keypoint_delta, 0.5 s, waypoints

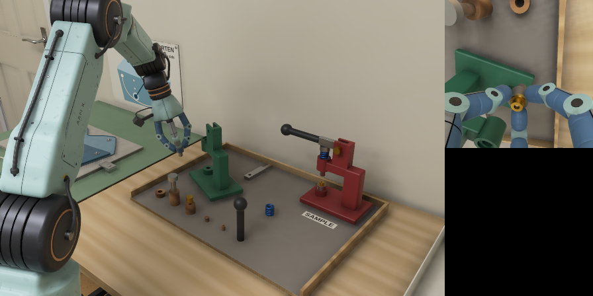R -135 528 1065, 25 96 -8, -18 13 97, 16, tips 0 -17 146, 14 8 146, -14 8 146. Base. Camera 653, -1 45 89, 100 3 0

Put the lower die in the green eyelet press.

R562517586470504491496500462t500511494i484491491m514491491 B500500500
